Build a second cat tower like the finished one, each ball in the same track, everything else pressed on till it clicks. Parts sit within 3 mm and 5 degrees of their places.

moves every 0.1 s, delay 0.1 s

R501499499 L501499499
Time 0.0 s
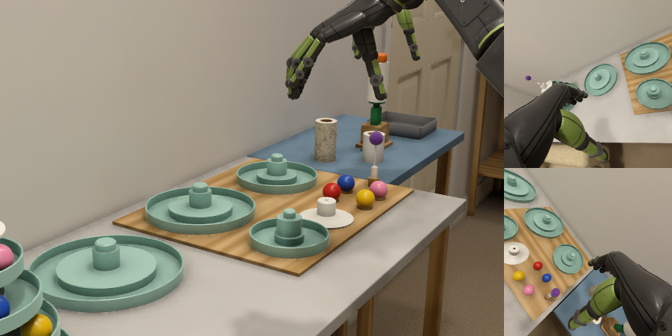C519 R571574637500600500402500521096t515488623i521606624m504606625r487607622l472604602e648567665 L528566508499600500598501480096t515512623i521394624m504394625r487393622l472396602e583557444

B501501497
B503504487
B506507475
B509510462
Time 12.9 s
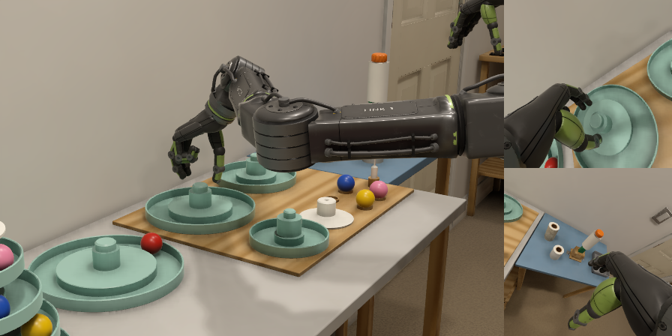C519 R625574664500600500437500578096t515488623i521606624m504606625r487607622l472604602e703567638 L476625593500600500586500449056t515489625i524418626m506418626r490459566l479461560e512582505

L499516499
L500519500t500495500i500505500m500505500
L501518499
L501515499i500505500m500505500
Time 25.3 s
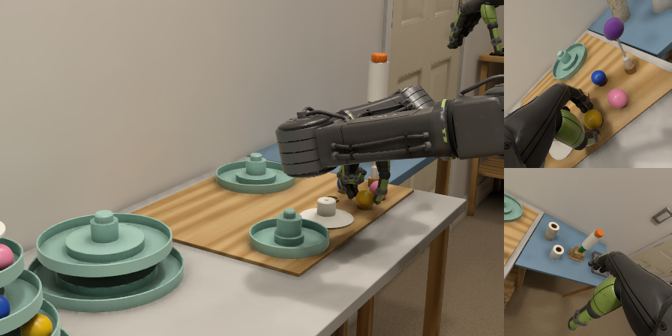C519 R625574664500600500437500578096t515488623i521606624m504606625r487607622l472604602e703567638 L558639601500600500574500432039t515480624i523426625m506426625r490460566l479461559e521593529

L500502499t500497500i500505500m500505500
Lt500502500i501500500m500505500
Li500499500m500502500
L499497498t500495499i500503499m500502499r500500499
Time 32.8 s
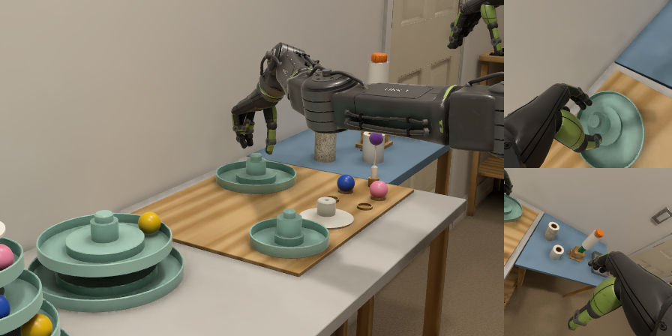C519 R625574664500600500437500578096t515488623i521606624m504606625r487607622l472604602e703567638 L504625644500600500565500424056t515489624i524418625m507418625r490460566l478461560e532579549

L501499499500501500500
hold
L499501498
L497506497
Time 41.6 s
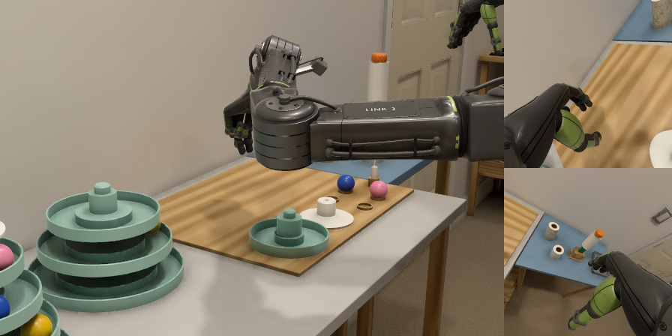C519 R625574664500600500437500578096t515488623i521606624m504606625r487607622l472604602e703568639 L504615599500600500550500414049t515485624i523420625m506421625r490460566l478461560e511579500

L543510527500502501500e505502531
L544510527500502501500
L544510526500502500500
L544511524
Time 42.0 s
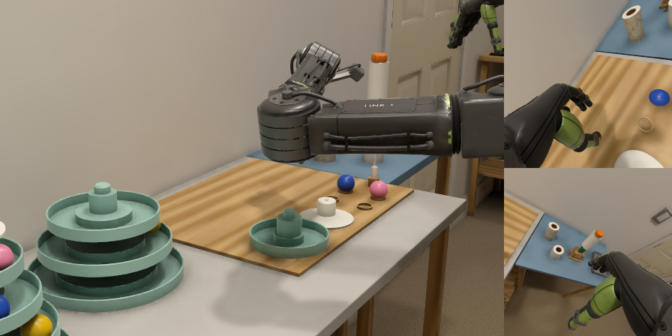C519 R625574664500600500437500578096t515488623i521606624m504606625r487607622l472604602e703568638 L523620612500600500548500412049t515485624i523420625m506421625r490460566l478461560e514581514

L544511523500501500500
L544512521500502500500
L542513519
L532512514501501500500e512505521
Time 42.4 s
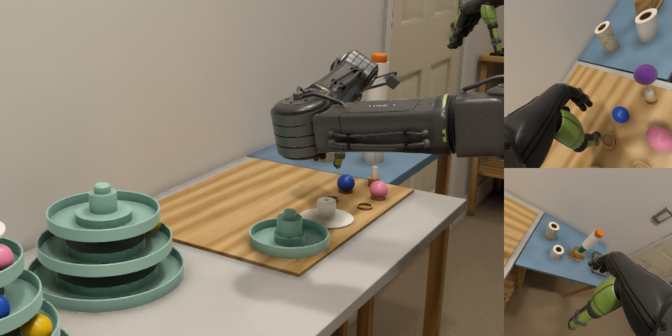C519 R625574664500600500437500578096t515488623i521606624m504606625r487607622l472604602e703568638 L543626622500600499546499411049t515485624i523420625m506421625r490460566l478461560e519585529

L520510507
L509505502
hold
hold
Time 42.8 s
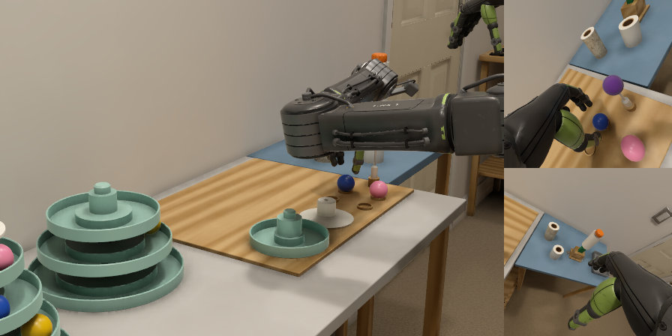C519 R625574664500600500437500578096t515488623i521606624m504606625r487607622l472604602e703567638 L551630625500600500545500411049t515485624i523420625m506421625r490460566l478461560e523587535

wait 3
L499499499
L498500498
hold
hold
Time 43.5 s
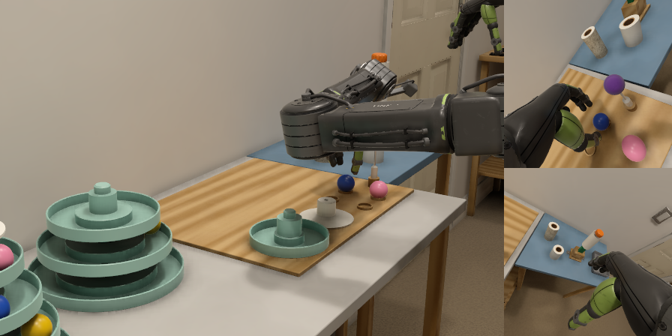C519 R625574664500600500437500578096t515488623i521606624m504606625r487607622l472604602e703567638 L550630625500600500545500411049t515485624i523420625m506421625r490460566l478461560e523587535

hold
L500502500
L501507500
L501512500
L501515500t500495500i500505500m500505500
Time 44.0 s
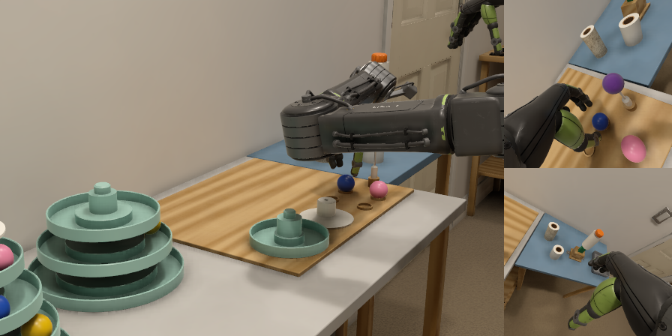C519 R625574664500600500437500578096t515488623i521606624m504606625r487607622l472604602e703567638 L551632625500600500545500411049t515485624i523420625m506421625r490460566l478461560e523588535

L500515499
L500512499i500505500m500505500
L500508499t500496500i500505500m500505500
L500504499i500504500m500505500
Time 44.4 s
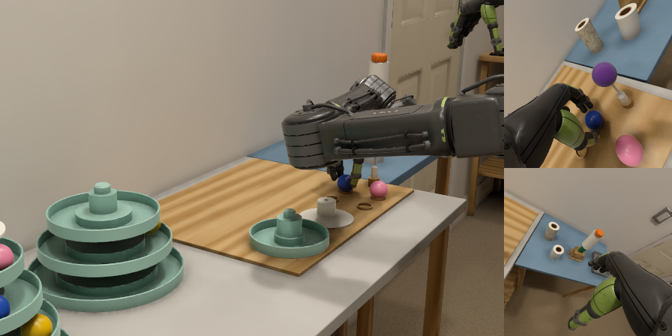C519 R625574664500600500437500578096t515488623i521606624m504606625r487607622l472604602e703567638 L551638626500600500545500411040t515481624i523425625m506426625r490460566l478461560e524591535

L500501499t500497500i500504500m500505500
Lt500497500i500504500m500505500
Lt500501500i500502500m500499500
L499498498t500495499m500502499r500500499l500500499
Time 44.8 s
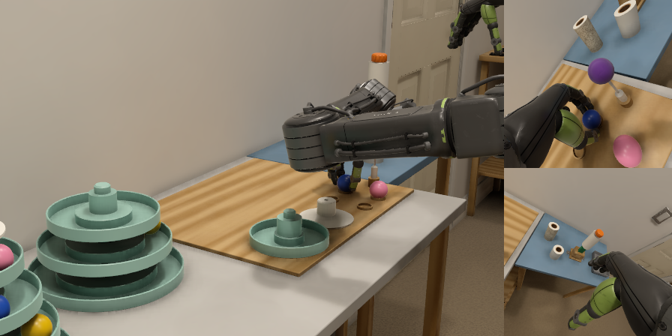C519 R625574664500600500437500578096t515488623i521606624m504606625r487607622l472604602e703567638 L551639626500600500545500411034t515479624i524429625m506431625r490460566l478461560e524592535

L495491494t501488498i500504499m500504498r500500497l501500497
L490484489t501486498i499505499m500506498
L479480479500499500500r500500497l501499497
L470480470t501487497i499507498m500508498r500500497l501499497e482487468
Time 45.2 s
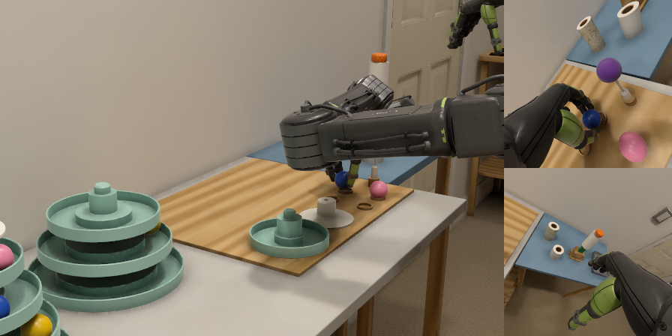C519 R625574664500600500437500578096t515488623i521606624m504606625r487607622l472604602e703567638 L549636624500600500545500411032t515477624i524430625m506431625r490460564l479461557e523591533

L464481465500498500500i499508498e481486461
L463483464r500500497l500500498e484489459
L463485464500498500500t501486497r500500497l500500498e487490458
L463485464500498500500l500500498
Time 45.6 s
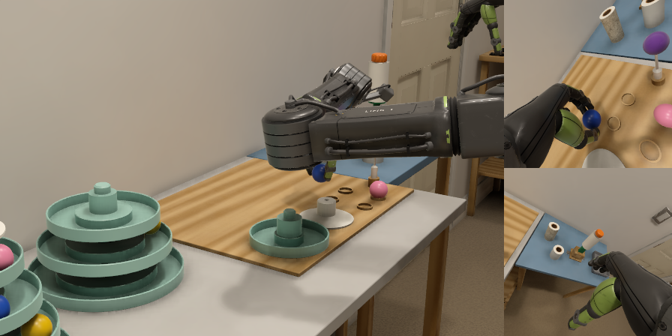C519 R625574664500600500437500578096t515488623i521606624m504606625r487607622l472604602e703568638 L534629610500600500547500412032t516478624i524430625m506432625r490460561l479460555e515585516

L463486463500498499500t501485497r500499497l500499498
L462487463500498499500
L462488463499498500500t501484497l500499499
L463488464499498500500
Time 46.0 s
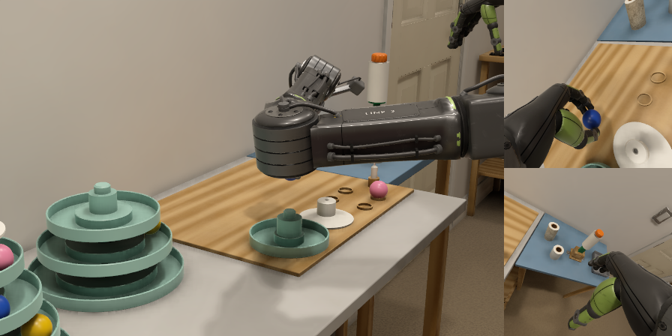C519 R625574664500600500437500578096t515488623i521606624m504606625r487607622l472604602e703567638 L517623594500600501550500414032t516477624i524430625m506432625r490459558l478460552e511582497

L463488464500497500500r500499499l500499499
L462488464500497500500
L462488463500498500500
L463488463500498500500r500499499e506490471
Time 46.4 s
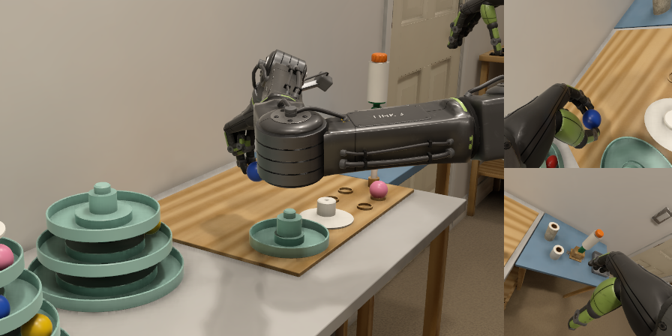C519 R625574664500600500437500578096t515488623i521606624m504606625r487607622l472604602e703567638 L500618579500600500554500416031t516477624i524430625m506432625r490458557l478458551e512579481

L463488464500498500500
L463488464500498500500
L463489464500498500500
L462490464500497500500
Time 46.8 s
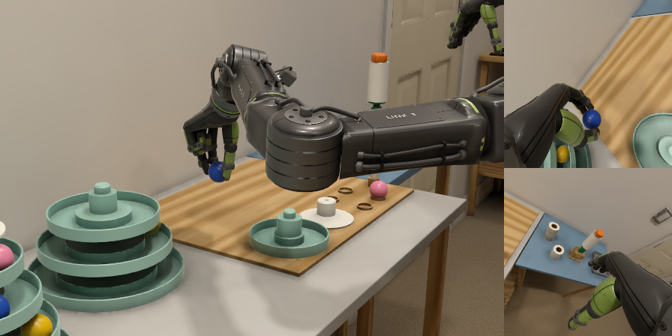C519 R625574664500600500437500578096t515488623i521606624m504606625r487607622l472604602e703568638 L483613563500600500556500417031t516477624i524430625m506432625r490458556l478458551e515576469

L462491464
L463491464500498500500
L464493464
L467497467500499501500
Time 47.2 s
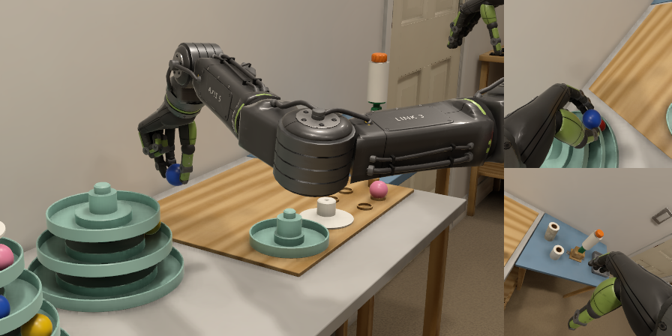C519 R625574664500600500437500578096t515488623i521606624m504606625r487607622l472604602e703568638 L465609547500600500559500419031t516477624i524430625m506432625r490458556l478458551e517575463

L476504476500499501500
L486507486
L495505494
hold
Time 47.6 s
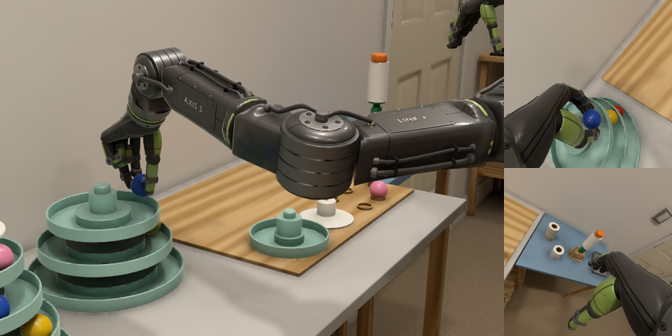C519 R625574664500600500437500578096t515488623i521606624m504606625r487607622l472604602e703568638 L454611536500600500560500420031t516477624i524430625m506432625r490458556l478458551e518575462

hold
hold
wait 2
L502498500
L503498501
